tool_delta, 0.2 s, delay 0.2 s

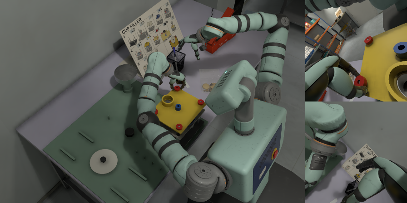R 151 898 1004, 0 100 0, -78 0 62, 81, tips 13 -10 103, 18 89 104, 3 90 105. L 106 1051 933, 1 100 0, -99 1 -12, 15, tips 13 -19 105, 13 -56 105, 6 -37 56. Base. Camera 1993, -1 78 63, 100 1 0

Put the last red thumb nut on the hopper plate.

R499500500 L498503502500500500506t499504500i500493500m500500500
